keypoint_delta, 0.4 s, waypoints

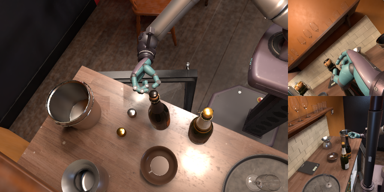R -68 657 287, 52 4 -86, -82 -26 -51, 6, tips 17 32 107, 18 62 108, 6 43 74, -10 40 66, -21 39 59. Camera 1855, -13 92 38, 99 14 0

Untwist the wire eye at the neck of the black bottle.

R509518502482441492499483500t500500500i500500500m500500500r500501500l500500499
